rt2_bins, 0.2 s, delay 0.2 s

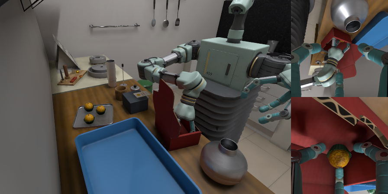R 477 86 30, 40 11 -91, 22 95 21, 62, tips 0 -39 146, 33 19 146, -34 20 147. L 374 290 250, 26 -50 -82, 73 66 -17, 81, tips 0 49 147, 42 -24 147, -42 -24 147. Base. Camera 884 399 503, -53 -69 -50, -80 60 2

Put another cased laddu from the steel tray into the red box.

0 119 122 158 128 130 128 144 128 128 128 128 128 128 129 128 128 128 128 128 128 128 128 108 128 128 128 128 128 128 128 128 128 128 128 128
